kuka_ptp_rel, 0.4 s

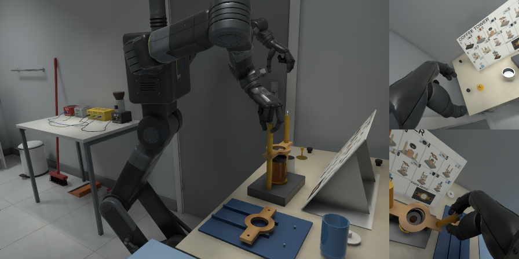R joints 105 30 -117 125 61 -91 133, 400 -135 258, 0 0 -100, 83 -56 0, 18, tips 15 30 124, 24 63 125, 6 63 125, -10 43 56, -22 42 51. L joints -30 118 37 115 96 -50 28, 449 289 417, 0 0 -100, -95 30 0, 70, tips 15 -4 124, 24 -89 126, 6 -90 126, -10 -40 66, -22 -39 59. Torso joints 375. Base. Camera 370 -1037 503, -23 94 -27, 97 23 -5

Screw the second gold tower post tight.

R: PTP_REL {A1 5.99, A2 14.60, A3 -8.22, A4 3.07, A5 -9.55, A6 33.25, A7 -43.31}
R: GRIP(24.6)
R: SET_index({index_x -0.1, index_y 2.7, index_z -0.4})
R: SET_middle({middle_x 1.0, middle_y 2.2, middle_z 0.0})
R: SET_ring({ring_x 0.2, ring_y -2.1, ring_z 7.3})
R: SET_little({little_x -0.3, little_y -2.3, little_z 4.9})
L: PTP_REL {A1 0.06, A2 0.00, A3 0.08, A4 -0.14, A5 0.22, A6 -0.12, A7 -0.20}
L: GRIP(70.5)
SET_torso({t1 -1.2})
